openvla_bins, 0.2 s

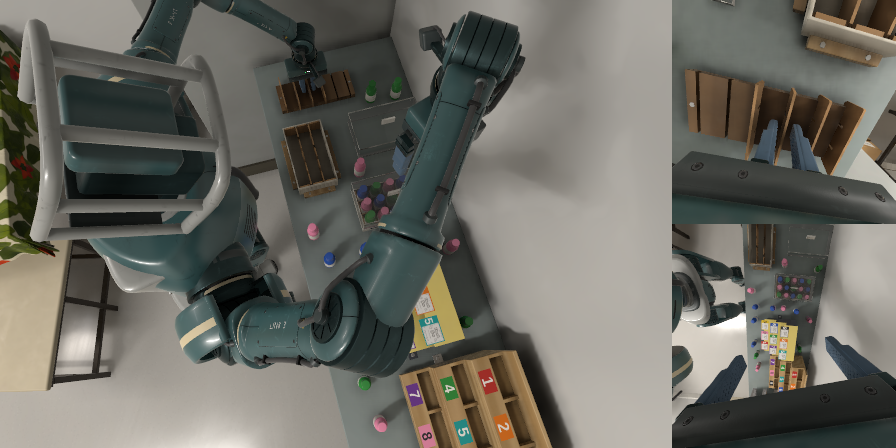R 143 -115 630, 0 28 96, 84 -52 16, 110. L -83 -412 1296, 1 28 96, -96 26 -7, 19. Base. Camera 1973, 0 -28 -96

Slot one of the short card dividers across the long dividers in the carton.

128 128 128 128 128 128 255 128 129 131 128 128 130 1 128 128 128
